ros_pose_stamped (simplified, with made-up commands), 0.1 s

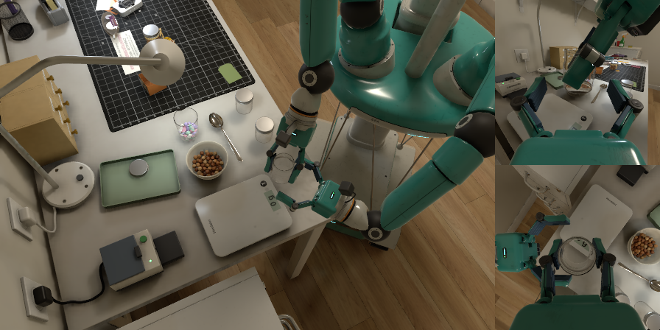R 534 -253 936, 53 -7 -85, -13 -99 0, 49. L 532 -238 918, -13 -98 17, -99 14 0, 96. Camera 961 -189 1720, -46 -16 -87, -35 94 1
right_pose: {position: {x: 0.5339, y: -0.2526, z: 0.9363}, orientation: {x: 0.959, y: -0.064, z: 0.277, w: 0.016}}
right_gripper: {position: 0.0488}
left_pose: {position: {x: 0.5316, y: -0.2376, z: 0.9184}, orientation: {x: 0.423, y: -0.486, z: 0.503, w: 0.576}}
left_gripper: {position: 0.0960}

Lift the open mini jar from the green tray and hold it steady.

right_pose: {position: {x: 0.5342, y: -0.2506, z: 0.9348}, orientation: {x: 0.959, y: -0.063, z: 0.277, w: 0.015}}
right_gripper: {position: 0.0390}
left_pose: {position: {x: 0.5297, y: -0.2542, z: 0.9190}, orientation: {x: 0.424, y: -0.485, z: 0.504, w: 0.575}}
